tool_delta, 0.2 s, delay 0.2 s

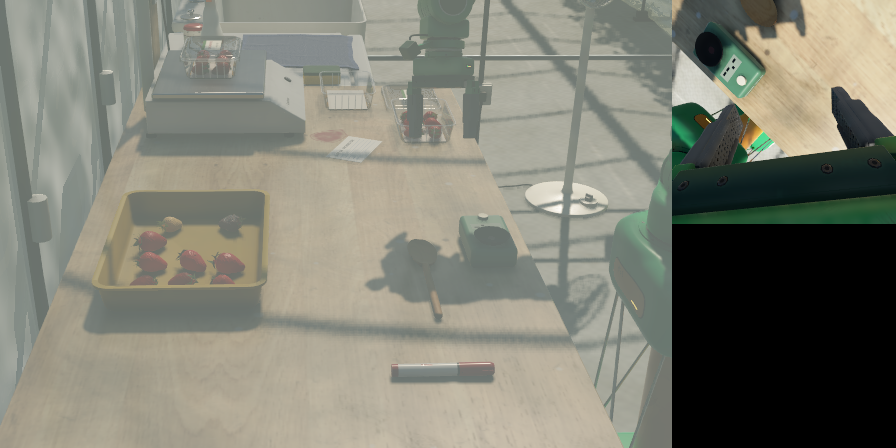R 188 588 1567, 0 94 -35, -81 20 54, 94. Camera 745, 1 44 90, 100 -1 0

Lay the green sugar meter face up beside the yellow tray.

R507464531507512467500
